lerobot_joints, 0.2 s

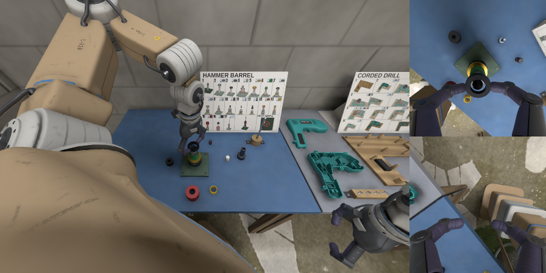R joints 112 18 -114 114 -66 12 -3, 342 -158 100, 0 0 -100, -99 -12 0, 46, tips 0 -32 130, 0 31 131. L joints 125 49 -122 137 -71 10 -1, 283 303 126, 0 0 -100, 100 8 0, 39, tips 0 28 130, 0 -27 130. Torso joints 523. Base. Head 43 48. Camera 78 55 541, 49 46 -74, 68 -74 0
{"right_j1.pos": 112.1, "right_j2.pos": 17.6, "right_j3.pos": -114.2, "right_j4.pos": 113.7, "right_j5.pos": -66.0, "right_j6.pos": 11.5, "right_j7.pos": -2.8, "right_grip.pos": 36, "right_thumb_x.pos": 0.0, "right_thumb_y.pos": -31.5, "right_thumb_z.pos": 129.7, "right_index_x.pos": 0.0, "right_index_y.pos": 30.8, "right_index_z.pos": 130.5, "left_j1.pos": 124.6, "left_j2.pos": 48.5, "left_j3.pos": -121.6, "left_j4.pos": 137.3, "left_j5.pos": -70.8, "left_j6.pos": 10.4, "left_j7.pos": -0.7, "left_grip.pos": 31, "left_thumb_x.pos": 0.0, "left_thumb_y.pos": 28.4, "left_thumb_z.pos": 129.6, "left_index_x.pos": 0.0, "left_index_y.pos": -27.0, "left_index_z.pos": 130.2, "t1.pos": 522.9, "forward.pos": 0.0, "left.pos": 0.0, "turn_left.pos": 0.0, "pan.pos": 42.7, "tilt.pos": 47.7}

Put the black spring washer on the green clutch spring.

{"right_j1.pos": 112.1, "right_j2.pos": 17.6, "right_j3.pos": -114.2, "right_j4.pos": 113.7, "right_j5.pos": -66.0, "right_j6.pos": 11.5, "right_j7.pos": -2.7, "right_grip.pos": 36, "right_thumb_x.pos": 0.0, "right_thumb_y.pos": -31.4, "right_thumb_z.pos": 129.8, "right_index_x.pos": 0.0, "right_index_y.pos": 30.9, "right_index_z.pos": 130.4, "left_j1.pos": 124.1, "left_j2.pos": 48.4, "left_j3.pos": -121.7, "left_j4.pos": 137.3, "left_j5.pos": -70.6, "left_j6.pos": 9.9, "left_j7.pos": -0.6, "left_grip.pos": 19, "left_thumb_x.pos": 0.0, "left_thumb_y.pos": 23.7, "left_thumb_z.pos": 128.2, "left_index_x.pos": 0.0, "left_index_y.pos": -19.5, "left_index_z.pos": 127.9, "t1.pos": 522.9, "forward.pos": 0.0, "left.pos": -0.1, "turn_left.pos": 0.0, "pan.pos": 42.5, "tilt.pos": 47.7}
